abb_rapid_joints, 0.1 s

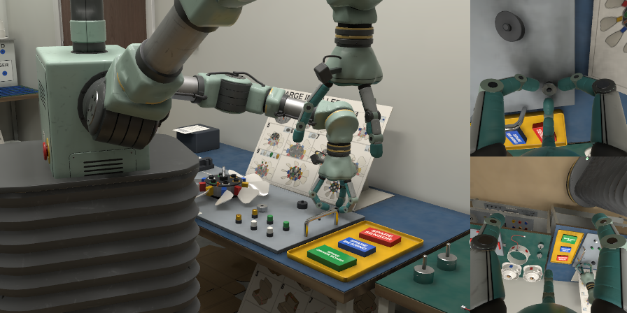R joints -16 133 25 111 -79 94 95, 389 -348 342, 0 0 -100, 0 100 0, 142, tips 0 -82 147, 71 41 147, -71 41 147. L joints 81 9 -96 47 -120 93 52, 638 98 24, 0 0 -100, 75 66 0, 32, tips 0 24 133, 21 -12 132, -21 -12 132. Torso joints 355. Base. Camera -135 -1200 584, 34 90 -27, 93 -36 0
T_ROB_R: MoveAbsJ [-16.4,132.6,24.8,111.3,-78.9,93.7,94.8], vmax, fine, tool0;
T_ROB_R: g_MoveTo 142.1;
T_ROB_R: Set_thumb [0.0,-81.8,146.7];
T_ROB_R: Set_index [70.7,40.8,146.7];
T_ROB_R: Set_middle [-70.7,40.8,146.7];
T_ROB_L: MoveAbsJ [81.0,9.1,-95.9,46.7,-119.6,93.4,51.6], vmax, fine, tool0;
T_ROB_L: g_MoveTo 32.4;
T_ROB_L: Set_thumb [0.0,24.4,132.5];
T_ROB_L: Set_index [20.7,-12.4,132.3];
T_ROB_L: Set_middle [-20.7,-12.0,132.2];
Set_torso [354.9];
Set_base [0.0,0.0,0.0];

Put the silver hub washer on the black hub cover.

T_ROB_L: g_MoveTo 23.6;
T_ROB_L: Set_thumb [0.0,20.4,132.5];
T_ROB_L: Set_index [16.8,-9.4,132.3];
T_ROB_L: Set_middle [-16.7,-10.0,132.2];
